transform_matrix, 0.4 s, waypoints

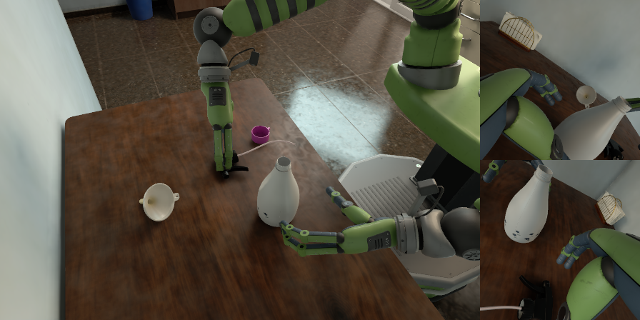R 774 -60 836, -1 -4 -100, 33 94 -4, 99, tips 15 -16 143, 23 98 144, 6 98 144. L 676 164 838, 32 -87 -38, -94 -34 0, 116, tips 15 25 142, 23 -106 143, 6 -106 144. Camera 924 433 1345, -24 -63 -73, -93 36 0
right matrix: -0.944 0.330 -0.012 0.774 0.330 0.943 -0.037 -0.060 -0.001 -0.039 -0.999 0.836; gripper: 0.099; thumb: 0.015 -0.016 0.143; index: 0.023 0.098 0.144; middle: 0.006 0.098 0.144
left matrix: 0.130 -0.940 0.316 0.676 -0.353 -0.342 -0.871 0.164 0.927 0.001 -0.376 0.838; gripper: 0.116; thumb: 0.015 0.025 0.142; index: 0.023 -0.106 0.143; middle: 0.006 -0.106 0.144

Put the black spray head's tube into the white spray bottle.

right matrix: -0.947 0.322 -0.012 0.769 0.322 0.946 -0.038 -0.061 0.000 -0.040 -0.999 0.798; gripper: 0.094; thumb: 0.015 -0.014 0.144; index: 0.023 0.095 0.144; middle: 0.006 0.095 0.144
left matrix: 0.130 -0.940 0.316 0.676 -0.352 -0.342 -0.871 0.164 0.927 0.002 -0.375 0.838; index: 0.023 -0.106 0.144
